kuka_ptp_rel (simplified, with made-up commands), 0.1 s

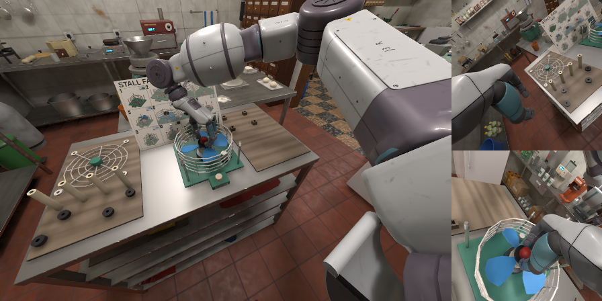R joints 140 37 -117 95 -59 106 27, 662 -223 109, 0 2 -100, -91 -42 -1, 35, tips 21 30 153, 30 86 155, 5 86 154. L joints 89 85 -34 116 93 -74 9, 620 439 283, 1 -1 -100, -93 38 -1, 18, tips 21 -31 153, 23 -84 155, 9 -54 93. Torso joints 363. Base. Head -33 45. Camera 226 -44 495, 60 -39 -70, -54 -84 0

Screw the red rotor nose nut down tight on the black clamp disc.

R: PTP_REL {A1 0.92, A2 -0.51, A3 -1.08, A4 2.31, A5 -4.22, A6 -0.13, A7 -7.21}
L: PTP_REL {A1 -0.13, A2 -0.02, A3 -0.11, A4 0.08, A5 -0.13, A6 0.11, A7 0.07}
L: GRIP(17.9)
SET_torso({t1 1.6})
